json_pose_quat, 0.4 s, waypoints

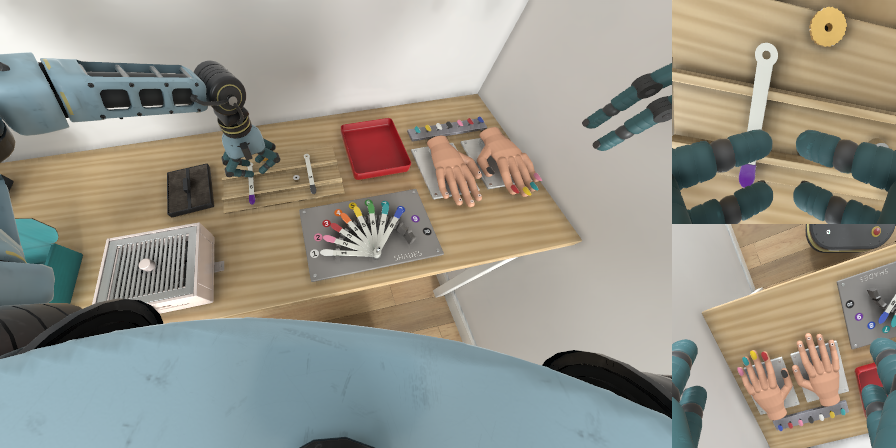R 385 -351 1164, 0 0 -100, 0 100 0, 112, tips 19 -66 131, 19 66 131, -19 66 131, -19 -66 131. L 496 249 878, -1 -1 -100, 48 -88 0, 12, tips 19 14 109, 19 -14 108, -19 -14 109, -19 14 109. Base. Head 6 63. Camera 116 7 1377, 45 5 -89, 11 -99 0
{"right": {"position": [0.385, -0.351, 1.164], "rotation": [0.001, 0.000, -1.000, -0.001], "gripper": 0.112, "thumb": [0.019, -0.066, 0.131], "index": [0.019, 0.066, 0.131], "middle": [-0.019, 0.066, 0.131], "ring": [-0.019, -0.066, 0.131]}, "left": {"position": [0.496, 0.249, 0.878], "rotation": [0.002, 0.969, 0.248, -0.005], "gripper": 0.012, "thumb": [0.019, 0.014, 0.109], "index": [0.019, -0.014, 0.108], "middle": [-0.019, -0.014, 0.109], "ring": [-0.019, 0.014, 0.109]}, "base": [0.000, 0.000, 0.000], "head": [0.107, 1.098]}

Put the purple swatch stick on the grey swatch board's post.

{"left": {"position": [0.508, 0.280, 0.853], "rotation": [-0.002, 0.988, 0.153, -0.001], "thumb": [0.019, 0.014, 0.108], "ring": [-0.019, 0.013, 0.109]}}
